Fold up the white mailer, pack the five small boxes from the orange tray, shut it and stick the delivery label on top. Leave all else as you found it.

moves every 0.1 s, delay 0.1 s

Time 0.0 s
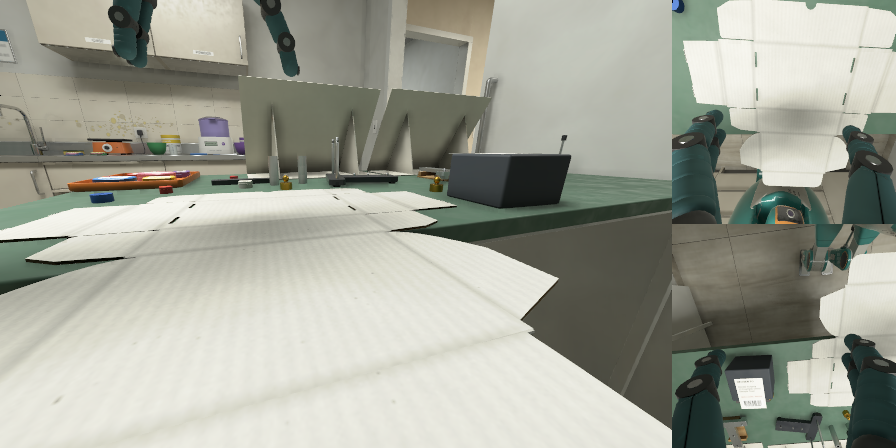C517 R556466302499600500404499471126t500425646i512574647m488574647e620429270 L470477321500600501596499528126t500575645i512426647m488426647e411440278 E483517

hold
R500497500 L500497500
R500491499e500490496 L500490499e501495500
R500483498501500500500e500479493 L500481499501500500500e502488499
R500476499e499471490 L500475499e504480497
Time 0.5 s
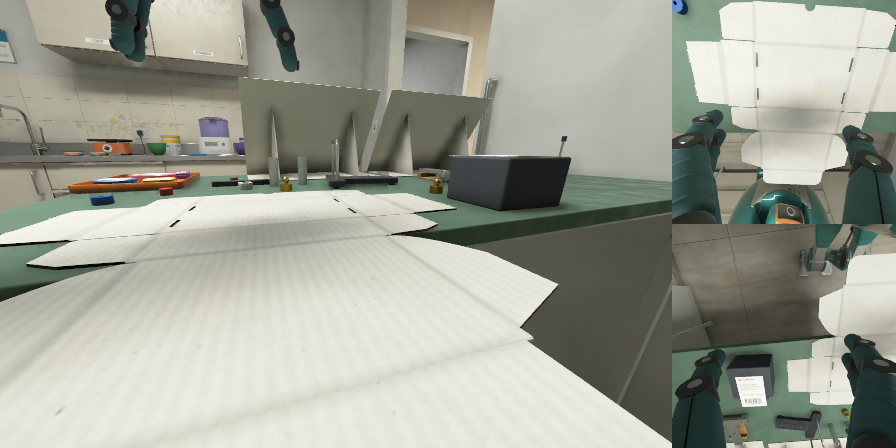C517 R556465302499600500404499471126t500425646i512574647m488574647e620429269 L470475320500600501596499528126t500575645i512426647m488426647e412441278 E483517

R501473499501500500500e498469489 L501473499501500500500e505478496
R501475499e498469488 L501474499e505477495
R500479499e498469488 L500478499e504477494
R500481499e498469488 L500481500500500501500e504479494
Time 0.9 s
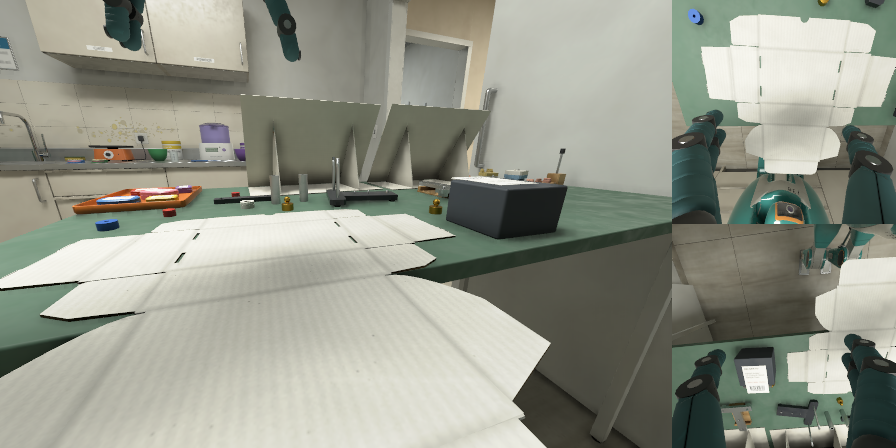C517 R557464300499600502404499471126t500425646i512574647m488574647e619427263 L470474319500600502596499528126t500575645i512426647m488426647e414442275 E483517

R500479500501500501500e497467486 L500479500e505477493
R500479500e496466485 L500478499501500500500e505476491
R500481499e494465486 L500480499e505477490
R500482500e492464486 L500483500e508478489
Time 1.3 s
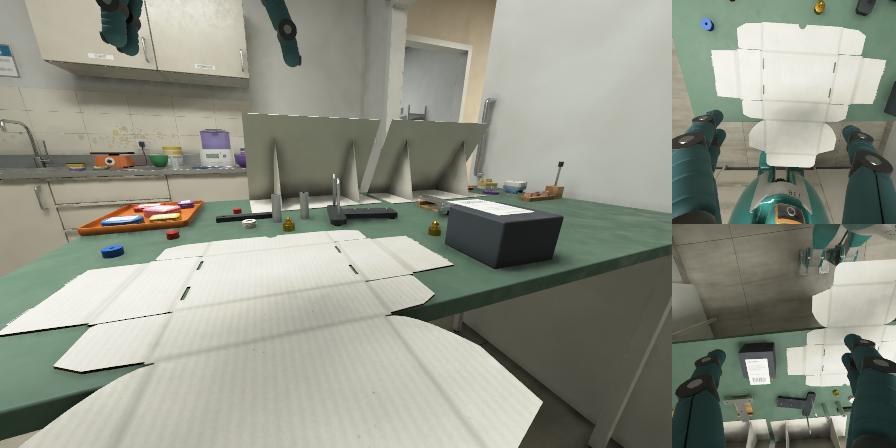C517 R557466298498600502404499471126t500425646i512574647m488574647e618423256 L471476317500600503596499528126t500575645i512426647m488426647e417443270 E483517

R500485502499500500500e490462486 L500486502499500500500e510479488
R499492503e487465488 L499494502498500499500e511484488
R499501504498500499500e491481497 L499504503498500499500
R499504503 L499507502
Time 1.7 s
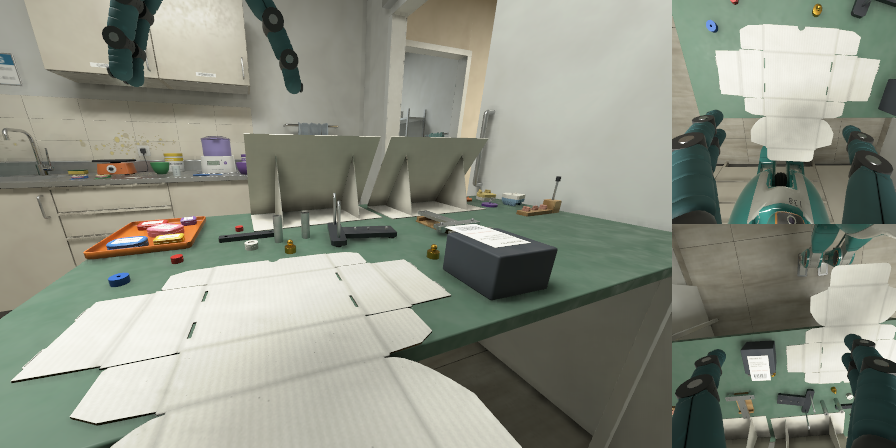C517 R557472298499600501404499472126t500425646i512574647m488574647e614419249 L471482317500600502596499528126t500575645i512426647m488426647e421446264 E483517

hold
hold
hold
hold
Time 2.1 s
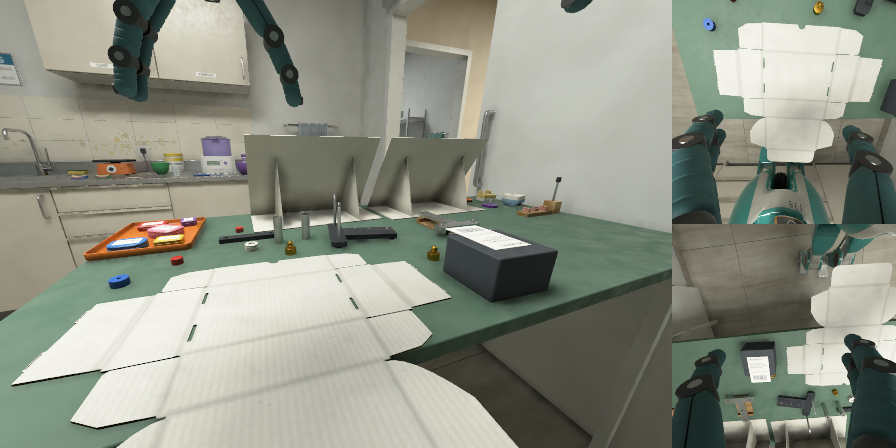C517 R557474299499600500404499472126t500425646i512574647m488574647e613419250 L471485317501600501596499528126t500575645i512426647m488426647e421447264 E483517

B492499500
B477498499
B462497499
B452496499
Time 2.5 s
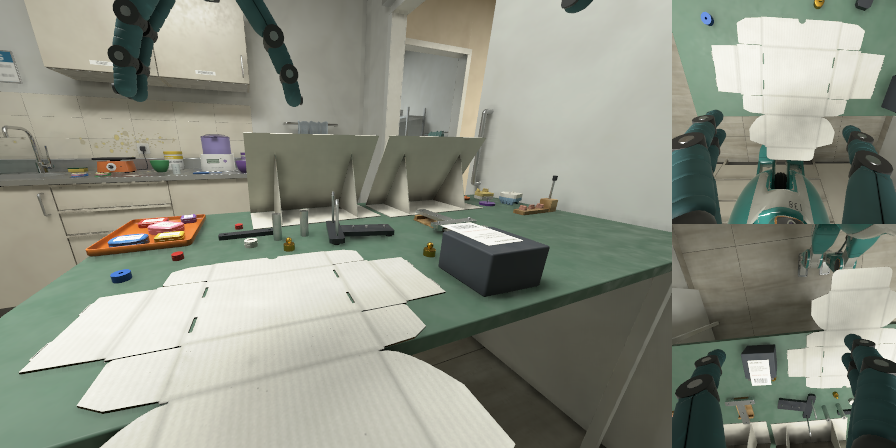C517 R557475299500600499404499472126t500425646i512574647m488574647e613418248 L471485317501600500596499528126t500575645i512426647m488426647e422447262 E483517

L502496495 B450495499
B456496499
B470497499
B487499500
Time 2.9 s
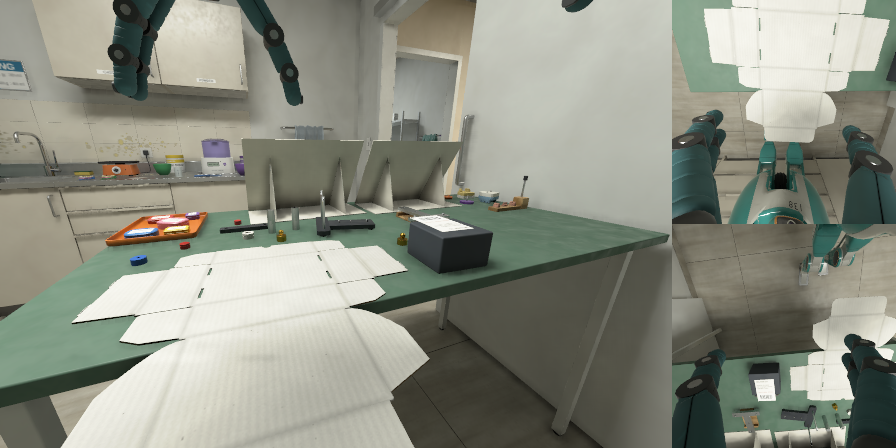C517 R557474299499600500404499472126t500425646i512574647m488574647e612419251 L471484317500600501596499528126t500575645i512426647m488426647e421447265 E483517

hold
hold
hold
hold
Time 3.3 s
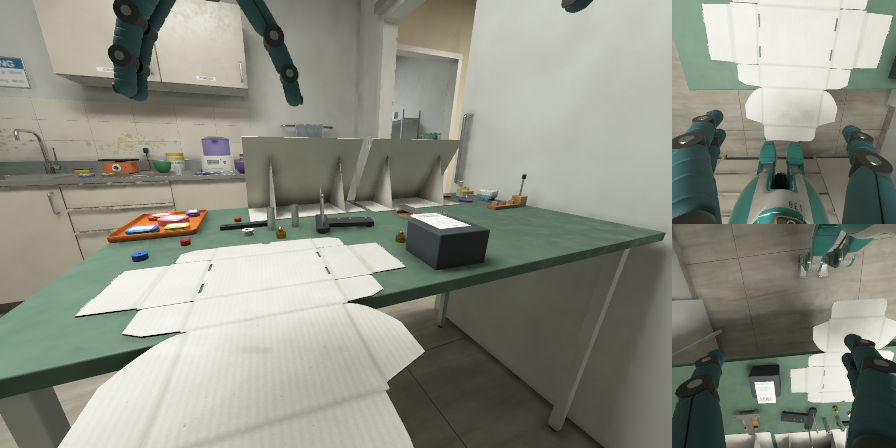C517 R557474299499600500404499472126t500425646i512574647m488574647e613418249 L471485317501600501596499528126t500575645i512426647m488426647e422447263 E483517

hold
hold
hold
hold
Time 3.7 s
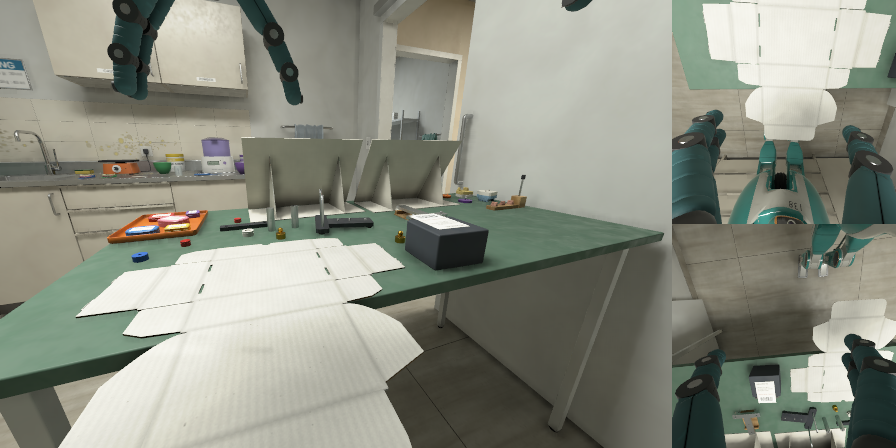C517 R557474299499600500404499472126t500425646i512574647m488574647e613419250 L471485317501600501596499528126t500575645i512426647m488426647e421447264 E483517

hold
L500500499 E501501
R500500500 L500500500 E516514
E540535
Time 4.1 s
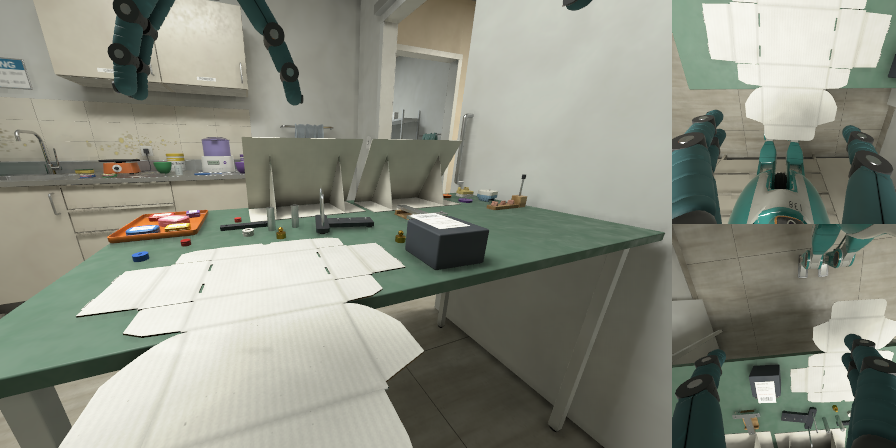C517 R557474299499600500404499472126t500425646i512574647m488574647e613419250 L471485317501600501596499528126t500575645i512426647m488426647e421447264 E484517

E561554
E563556
E545540
hold
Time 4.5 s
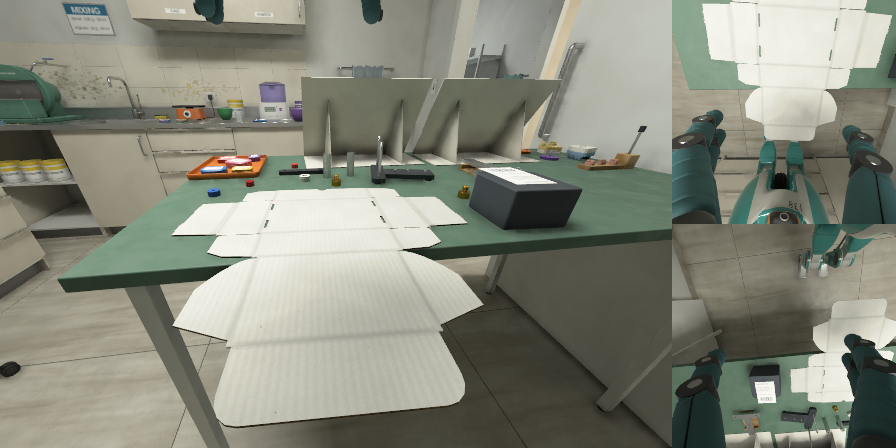C529 R573469284499600500400499495126t500425646i512574647m488574647e615414223 L493480322501600501600499505126t500575645i512426647m488426647e433442282 E497529

hold
hold
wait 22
L501501499
L503502498499499499500
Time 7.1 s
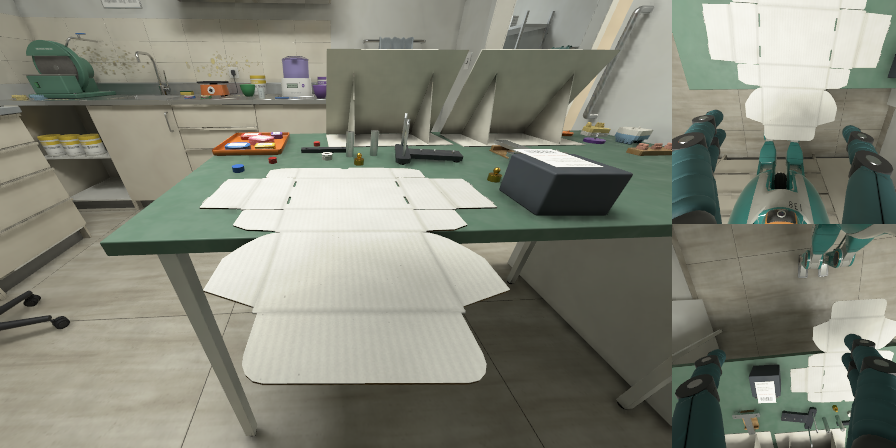C532 R576468280499600500400499500126t500425646i512574647m488574647e615412217 L498479322501600501600499499126t500575645i512426647m488426647e436441286 E500532

L506503497498499497500
L510505495497498495500e499499500
L513507492496497494500e499498499
L516507490494495493500e499499500
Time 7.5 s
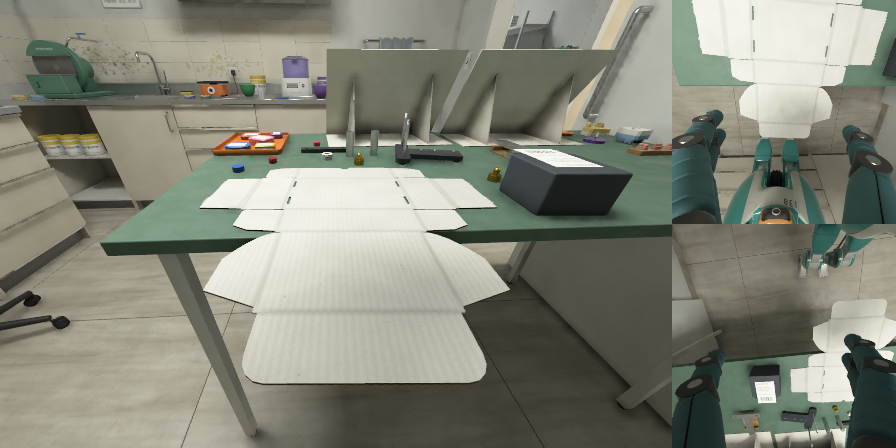C532 R576468280499600500400499500126t500425646i512574647m488574647e615412217 L501480321505600498600495501126t500575645i512426647m488426647e436441286 E500532

L519508488493494491500e499500500
L521510486491493490500e498502501
L524506484490491489500e498499499
L526509482488489489500e499502500
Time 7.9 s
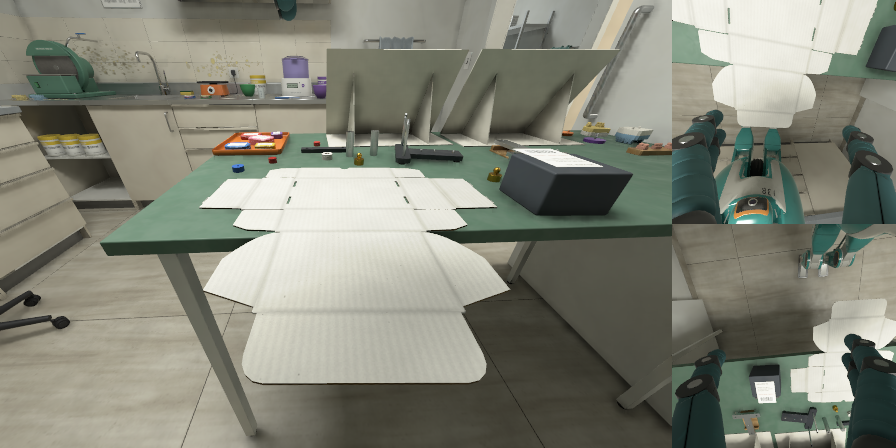C532 R576468280499600500400499500126t500425646i512574647m488574647e615412217 L508483316516598490598485509126t500575645i512426647m488426647e435441286 E500532

L529505481486487488500e498501500
L530505481483485487500e497501500
L530503483481482487500e496502501
L530499485479479487500e496500500
